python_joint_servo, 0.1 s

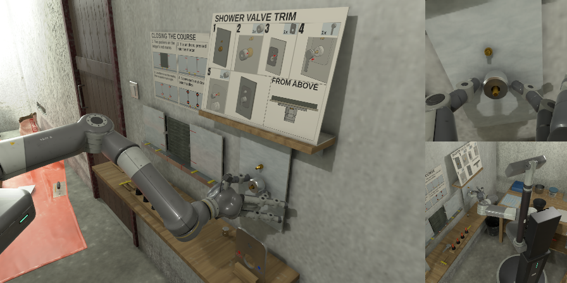R joints -60 86 -65 102 36 -101 -159, 784 298 271, 74 67 0, 64 -72 -27, 57, tips 0 -42 176, 30 122 160, 0 39 178, -30 122 159. Torso joints 807. Base. Camera 665 -517 749, -2 93 -37, 100 2 0
arm.servo_j([-1.045, 1.504, -1.129, 1.776, 0.623, -1.764, -2.773])
arm.gripper.move(0.057)
arm.move_thumb(0.000, -0.042, 0.176)
arm.move_index(0.030, 0.122, 0.160)
arm.move_middle(0.000, 0.039, 0.178)
arm.move_ring(-0.030, 0.122, 0.159)
torso.move(0.807)
base.move(0.000, 0.000, 0.000)

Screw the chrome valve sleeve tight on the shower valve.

arm.servo_j([-1.055, 1.525, -1.148, 1.777, 0.638, -1.761, -2.750])
arm.gripper.move(0.047)
arm.move_thumb(0.000, -0.037, 0.176)
arm.move_index(0.030, 0.126, 0.156)
arm.move_middle(0.000, 0.034, 0.178)
arm.move_ring(-0.030, 0.125, 0.157)
